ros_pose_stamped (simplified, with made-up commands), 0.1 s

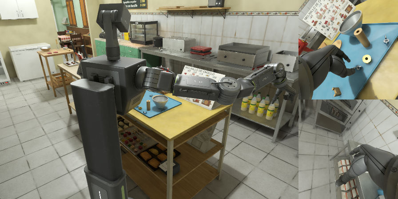R 486 -729 305, 1 1 -100, 52 -86 0, 61, tips 13 -11 103, 13 89 104, 5 36 63, -8 34 56, -18 32 50. L 571 247 67, 0 0 -100, -78 63 0, 13, tips 13 -21 104, 13 -57 105, 5 -37 62, -8 -34 56, -18 -33 50. Base. Camera -648 -621 765, 77 48 -42, 51 -86 -3
right_pose: {position: {x: 0.4856, y: -0.7292, z: 0.3050}, orientation: {x: -0.963, y: -0.268, z: -0.007, w: 0.004}}
right_gripper: {position: 0.0608}
right_thumb: {thumb_x: 0.0128, thumb_y: -0.0108, thumb_z: 0.1032}
right_index: {index_x: 0.0130, index_y: 0.0893, index_z: 0.1037}
right_middle: {middle_x: 0.0053, middle_y: 0.0361, middle_z: 0.0628}
right_ring: {ring_x: -0.0080, ring_y: 0.0338, ring_z: 0.0556}
right_little: {little_x: -0.0177, little_y: 0.0324, little_z: 0.0496}
left_pose: {position: {x: 0.5713, y: 0.2471, z: 0.0668}, orientation: {x: 0.430, y: -0.903, z: 0.000, w: 0.002}}
left_gripper: {position: 0.0128}
left_thumb: {thumb_x: 0.0129, thumb_y: -0.0215, thumb_z: 0.1045}
left_index: {index_x: 0.0131, index_y: -0.0571, index_z: 0.1054}
left_middle: {middle_x: 0.0049, middle_y: -0.0367, middle_z: 0.0624}
left_ring: {ring_x: -0.0082, ring_y: -0.0339, ring_z: 0.0555}
left_little: {little_x: -0.0181, little_y: -0.0330, little_z: 0.0501}
base: {forward: 0.0000, left: 0.0000, turn_left: 0.000}

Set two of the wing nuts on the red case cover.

right_pose: {position: {x: 0.4858, y: -0.7293, z: 0.3049}, orientation: {x: -0.963, y: -0.268, z: -0.007, w: 0.004}}
right_gripper: {position: 0.0610}
right_thumb: {thumb_x: 0.0132, thumb_y: -0.0105, thumb_z: 0.1035}
right_index: {index_x: 0.0129, index_y: 0.0894, index_z: 0.1040}
right_middle: {middle_x: 0.0054, middle_y: 0.0361, middle_z: 0.0633}
right_ring: {ring_x: -0.0080, ring_y: 0.0339, ring_z: 0.0556}
right_little: {little_x: -0.0175, little_y: 0.0324, little_z: 0.0497}
left_pose: {position: {x: 0.5709, y: 0.2449, z: 0.0382}, orientation: {x: 0.430, y: -0.903, z: 0.001, w: -0.002}}
left_gripper: {position: 0.0130}
left_thumb: {thumb_x: 0.0131, thumb_y: -0.0214, thumb_z: 0.1045}
left_index: {index_x: 0.0130, index_y: -0.0575, index_z: 0.1054}
left_middle: {middle_x: 0.0048, middle_y: -0.0367, middle_z: 0.0618}
left_ring: {ring_x: -0.0083, ring_y: -0.0341, ring_z: 0.0548}
left_little: {little_x: -0.0176, little_y: -0.0332, little_z: 0.0498}
base: {forward: 0.0000, left: 0.0001, turn_left: 0.000}
